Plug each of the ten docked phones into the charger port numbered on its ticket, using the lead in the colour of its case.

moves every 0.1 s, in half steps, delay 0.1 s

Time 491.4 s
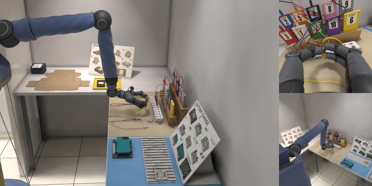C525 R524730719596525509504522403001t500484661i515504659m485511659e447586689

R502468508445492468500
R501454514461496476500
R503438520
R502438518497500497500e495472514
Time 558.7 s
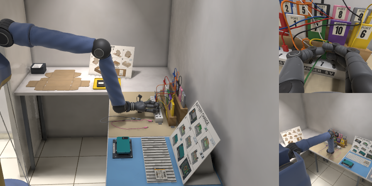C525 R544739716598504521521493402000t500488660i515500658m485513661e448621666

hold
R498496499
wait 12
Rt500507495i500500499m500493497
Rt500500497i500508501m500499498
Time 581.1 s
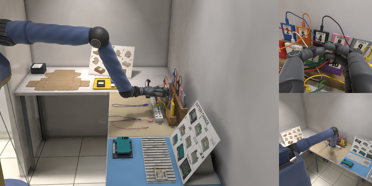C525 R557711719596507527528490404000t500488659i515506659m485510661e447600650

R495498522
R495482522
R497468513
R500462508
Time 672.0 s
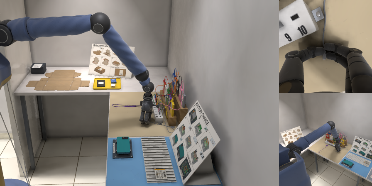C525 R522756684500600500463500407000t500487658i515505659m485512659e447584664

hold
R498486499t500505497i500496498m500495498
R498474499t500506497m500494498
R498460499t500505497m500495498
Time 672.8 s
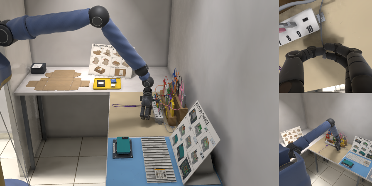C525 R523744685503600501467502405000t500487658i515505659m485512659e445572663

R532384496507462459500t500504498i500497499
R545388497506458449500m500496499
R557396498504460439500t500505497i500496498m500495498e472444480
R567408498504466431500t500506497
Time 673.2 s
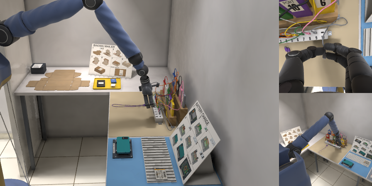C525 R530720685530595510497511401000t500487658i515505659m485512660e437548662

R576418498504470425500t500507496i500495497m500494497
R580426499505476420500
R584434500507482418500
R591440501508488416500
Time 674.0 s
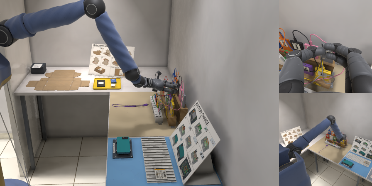C525 R570689687593521531532497405000t500488658i515504659m485512660e442564658

R556504503
R527502502
hold
R498498499t500505497i500496498
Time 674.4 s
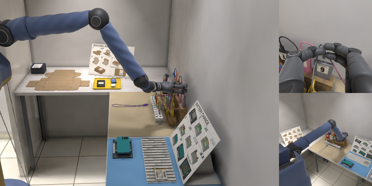C525 R583689688594511532532495405000t500488658i515504659m485512660e445577659

Rt500503498i500498499m500496498
Rt500502499m500497499
hold
R498498500
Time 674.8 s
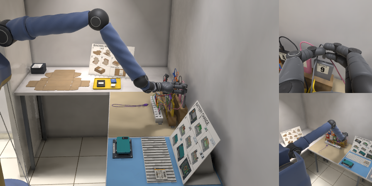C525 R583689688594510531532495405000t500488658i515504659m485512660e446578659

R498498500
R498498499
hold
hold
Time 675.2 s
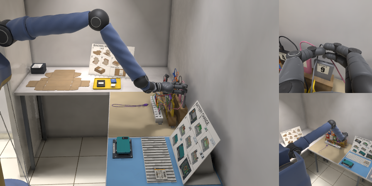C525 R583689688594510531532495405000t500488658i515504659m485512660e446578659

hold
R495494497497498511500
R493490496493498522500
R493488496494498518500
Rt500504498i500497499m500496498
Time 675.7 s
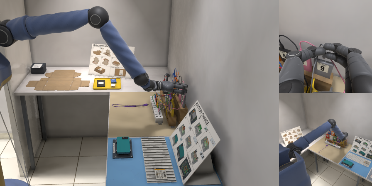C525 R583689688593518532533495406000t500488658i515504659m485512660e444573659

Rt500503498i500498499
Rt500503499m500497499
hold
hold
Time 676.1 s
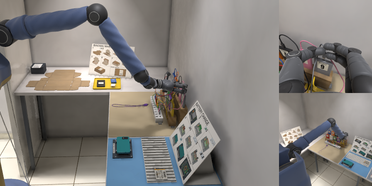C525 R582689687592522532534495406000t500488658i515504660m485512660e444571659

hold
R498496499
R498502499
R498506499501502498500
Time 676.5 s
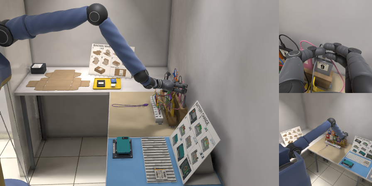C525 R582689687592522532534495406000t500488658i515504660m485512661e444571659

R498508499
R498506499
R498502499
R498502499
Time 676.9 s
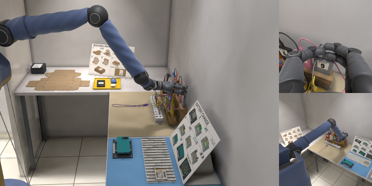C525 R582692687593521531533495406000t500488658i515504660m485512661e445573659

R498504499
R496506499m500496498
R496510499t500504498i500497499
R498512499t500505497i500496498m500495497
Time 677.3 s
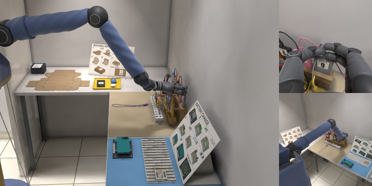C525 R582692687593520531533495406000t500488658i515504660m485512661e445574659

R498514499m500494497
R498516499t500506497
R498520499t500507496i500495497m500493496
R498520499
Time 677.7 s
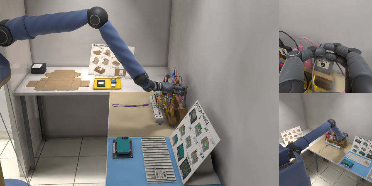C525 R582693687593520531533495406000t500488658i515504660m485512661e445576659

R498498499
hold
hold
hold
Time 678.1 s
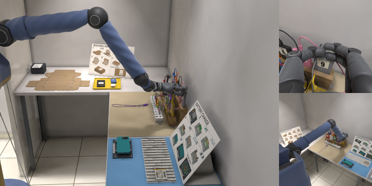C525 R583694687593521531533495406000t500488658i515504659m485512661e445576659

hold
hold
R498496499
hold
hold
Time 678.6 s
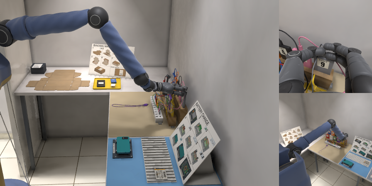C525 R583694687593521531533495406000t500488658i515504659m485512661e445575659

R496496499
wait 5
Rt500504497i500498498m500496497
Rt500494501i500510500m500505499
Rt500485502i500521501m500512499
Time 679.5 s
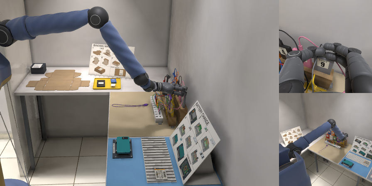C525 R582694687593521531533495406000t500488658i515504659m485512660e445575659

Rt500482501i500522501m500513500
Ri500516501m500514501
Ri500508500m500508501
hold
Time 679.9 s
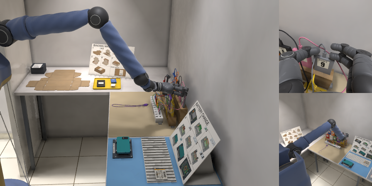C525 R582694687593521531533495406031t500472659i515525660m485525660e445575659

Rm500501500
hold
hold
hold
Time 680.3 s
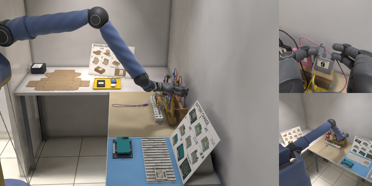C525 R582694687593521531533495406036t500469659i515528660m485528660e445575659

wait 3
R489496497
R473496492
R455496486
R440494482
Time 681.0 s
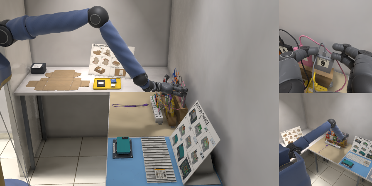C525 R580694687593521531533495406037t500469659i515528660m485528660e445574659

R422488476498500509500
R404486470494498524500
R391484473493500539500
R383488483495502548500e457390500
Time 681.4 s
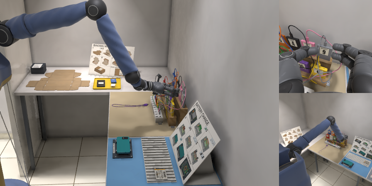C525 R564693682591529531533496406036t500469659i515528660m485528660e441561660

R390498512499506556500
R402514546503510561500
R415524572507520564500
R424528584512530565500
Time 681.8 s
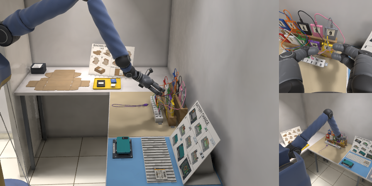C525 R540694684575561527529507404037t500469659i515529660m485528660e431538661

R427528588516542566500
R425528588518554564500
R425526588519566561500
R424528586520580557500
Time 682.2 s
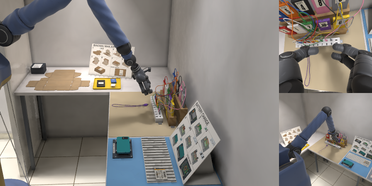C525 R523702702547587518492524403037t500469659i515529660m485528660e428532662

R428528583518590549500
R433526578514594542500
R434526576513596536500
R437526571509598531500
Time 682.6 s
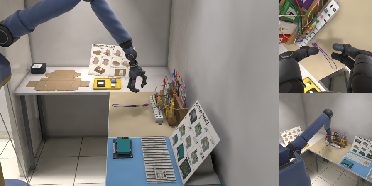C525 R507709719521597509428522434037t500469659i515529660m485528660e433541661

R438524568506598525500
R442522566505598519500
R443522563504596517500
R445524561501594514500
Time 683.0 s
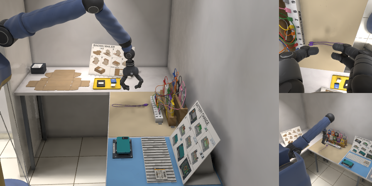C525 R494715734508600505400507502037t500469659i515529660m485528660e440556659

R448528556501592512500
R453544551500592510500
R457560543500594508500
R470580530499594506500
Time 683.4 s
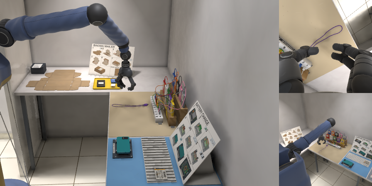C525 R482723747501600503425499567037t500469659i515529660m485528660e445574660

R485596514499592504500
R492594502499564502500
R498576499500526500500
R498544499
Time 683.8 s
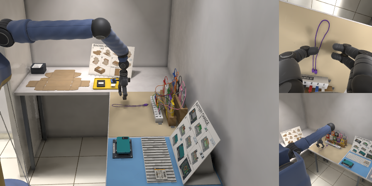C525 R478743751499600502479498598037t500469659i515529660m485528660e448593664

R495514497
R497498497
hold
hold
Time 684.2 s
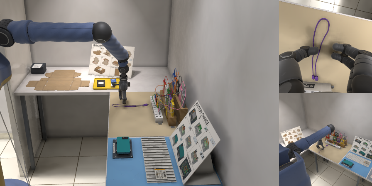C525 R478749751499600502481498598037t500469659i515529660m485528660e449597666

hold
hold
R498494499
hold
hold
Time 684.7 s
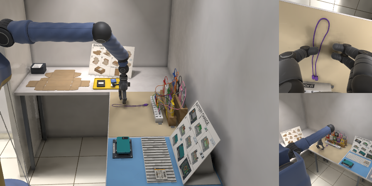C525 R478749751499600502481498598037t500469659i515529660m485528660e449597666

hold
R499500496
R499512496
R500520498
R500522500501500498500
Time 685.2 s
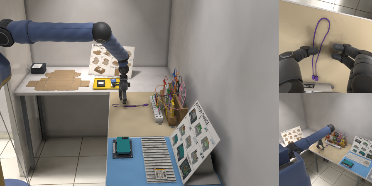C525 R478750751499600502481498598037t500469659i515529660m485528660e449597666

R500518498
R497514497
R498508499
R498504499
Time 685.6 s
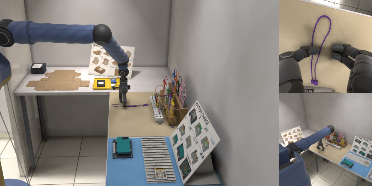C525 R479755751500600503481497598037t500469659i515529660m485528660e449601667

Rt500501500
hold
hold
R510500491t500500501
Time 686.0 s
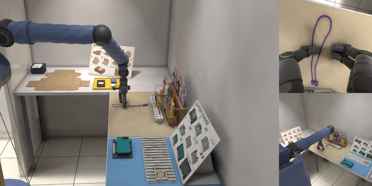C525 R479756751500600502481498598036t500470658i515529660m485528660e449601667

R526500481
R544500477
R557498480t500499502
R563498487t500498502
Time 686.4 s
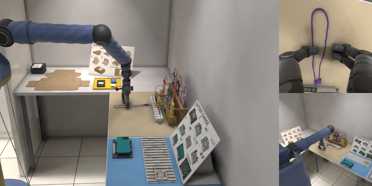C525 R486756748500600502481498598035t500471658i515528660m485528660e449601667

R564500493
R565500495500500500500
R565500498
R564500503t500497502
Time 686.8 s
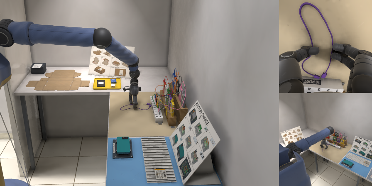C525 R500756746499600502481498598035t500471658i515528660m485528660e449606668

R561500506
R550500511
R537500516
R519500512
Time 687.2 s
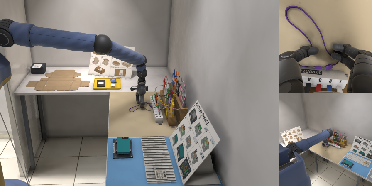C525 R513755749499600502481498598036t500470659i515528660m485528660e449617673

hold
hold
hold
R488500493t500500501
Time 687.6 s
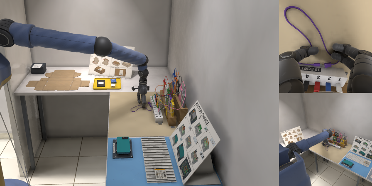C525 R515755750500600502481498598037t500469659i515528660m485529660e448620675

R476500487
R465500482
R457500475
R450500471
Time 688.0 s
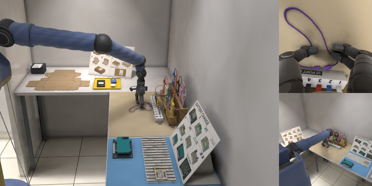C525 R510756748500600502481498598036t500470659i515528660m485529660e449615672

R445500470
R445500470
R447500470
R452500473t500498501
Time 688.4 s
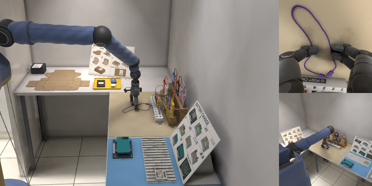C525 R501756742500600502481498598035t500471659i515528660m485529660e449603668

R462500478
R476502487
hold
hold
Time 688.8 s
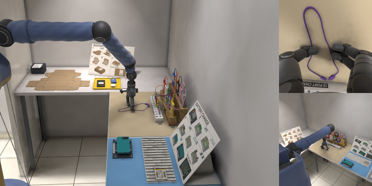C525 R494756738500600502481498598036t500470658i515528660m485529660e449596666

hold
R495500497t500498502
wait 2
R487500491t500497502
R479500482
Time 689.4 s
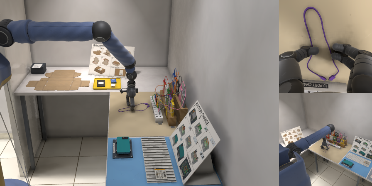C525 R494756738500600502481498598035t500471658i515528660m485529660e449595666

R469500473
R461500466
R458500461
R457502459
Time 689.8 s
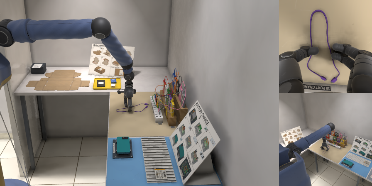C525 R488755733500600502481498598036t500470659i515528660m485529660e448589664

R458502461
R458500463
R463500468
R472500476
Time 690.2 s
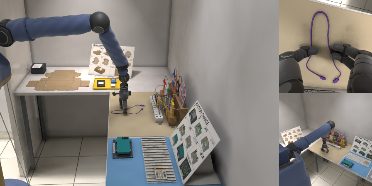C525 R480755725500600502481498598036t500470659i515528660m485528660e447582663

R482494486
R493484498
R506470507t500499501
R515460511t500501499
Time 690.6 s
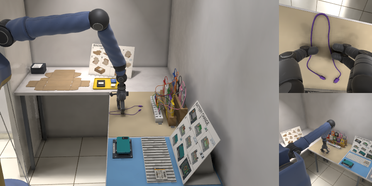C525 R477754722500600502481498598038t500468660i515528660m485528660e446578662

R512468507t500502499
R505484503
R500496500t500501499
hold
